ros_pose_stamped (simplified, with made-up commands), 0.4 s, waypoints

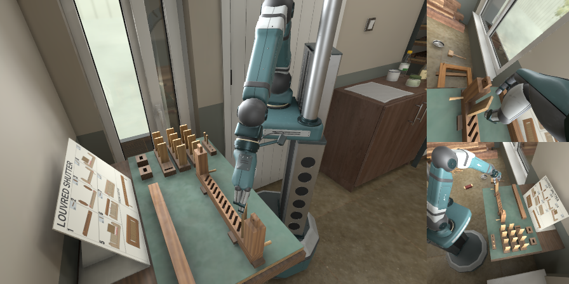R 164 587 190, 2 0 -100, 17 99 0, 28, tips 15 17 124, 15 77 125, 6 44 74. Base. Camera 146 1014 649, 18 -83 -53, -98 -18 -5
pose: {position: {x: 0.1641, y: 0.5865, z: 0.1902}, orientation: {x: 0.085, y: 0.996, z: 0.000, w: 0.011}}
gripper: {position: 0.0280}
thumb: {thumb_x: 0.0151, thumb_y: 0.0171, thumb_z: 0.1240}
index: {index_x: 0.0150, index_y: 0.0766, index_z: 0.1253}
middle: {middle_x: 0.0064, middle_y: 0.0436, middle_z: 0.0737}
base: {forward: 0.0000, left: 0.0000, turn_left: 0.000}

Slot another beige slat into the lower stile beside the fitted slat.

pose: {position: {x: 0.2055, y: 0.5411, z: 0.2112}, orientation: {x: 0.129, y: 0.992, z: 0.001, w: 0.010}}
gripper: {position: 0.0284}
thumb: {thumb_x: 0.0152, thumb_y: 0.0172, thumb_z: 0.1240}
index: {index_x: 0.0150, index_y: 0.0771, index_z: 0.1253}
middle: {middle_x: 0.0065, middle_y: 0.0436, middle_z: 0.0728}
base: {forward: 0.0001, left: 0.0000, turn_left: 0.000}
